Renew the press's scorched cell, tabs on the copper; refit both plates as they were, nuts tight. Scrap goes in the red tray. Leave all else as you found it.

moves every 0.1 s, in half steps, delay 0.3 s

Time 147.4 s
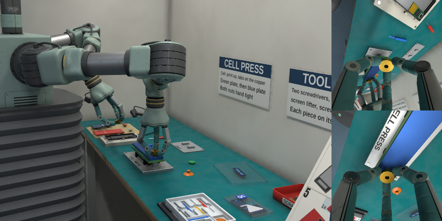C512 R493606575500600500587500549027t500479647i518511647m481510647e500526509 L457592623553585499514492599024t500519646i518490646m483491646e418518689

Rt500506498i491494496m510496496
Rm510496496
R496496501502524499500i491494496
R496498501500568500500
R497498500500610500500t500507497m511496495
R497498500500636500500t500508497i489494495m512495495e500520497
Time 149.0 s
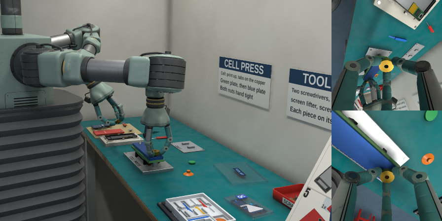C512 R493606575500600500551500414023t500481646i517510646m482509646e500534506 L457592623553585499514492599024t500519646i518490645m483490646e418519689

R497496500500650500500
R497498500500652500500i486494493m511494495
R497498500500652500500
R497498500500650500500
R497498500500650500500e497526503
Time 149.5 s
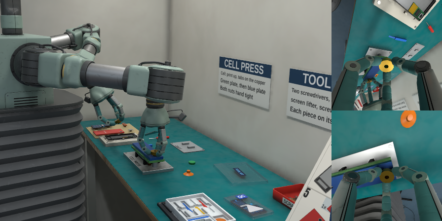C512 R493606575500600501451501413023t500481646i517510646m482509646e499540505 L457592623553585499514492599024t500519646i518490645m483490646e418519689

R496498501500650500500
R496496501500650500500
R496496501500650500500
R497498500501650502500
R497498500501652502500 Lt501493497i489506495m509505496
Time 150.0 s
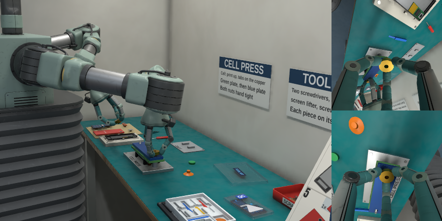C512 R493607575500600500400500499023t500481646i517510646m482509646e499546505 L457592623553585499514492599024t500519646i518490645m483490646e418518689

R496498501500624500500t500504498i493497497m506497497
R496496501500574500500t500499500i500499500m501500500
R496496501500504500500t500498500i501501500m499501500
R497496500500436500500t500498500i502502500m498501500
R497498500500388500500t500497500i503502500m497502500
